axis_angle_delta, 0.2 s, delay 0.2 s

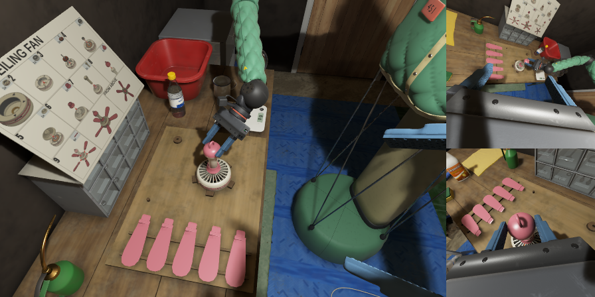R 742 88 187, 66 45 -61, 56 -83 0, 57. L 602 505 598, 52 -61 -60, -49 -79 38, 110. Camera 745 593 792, -5 -63 -77, -100 9 -1

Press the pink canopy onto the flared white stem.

right position: 0.0 -0.1 -0.1; rotation: -0.49 0.86 -0.13 0.1; gripper: 7.6
left position: 0.0 0.0 0.0; rotation: 0.62 -0.78 0.02 0.1
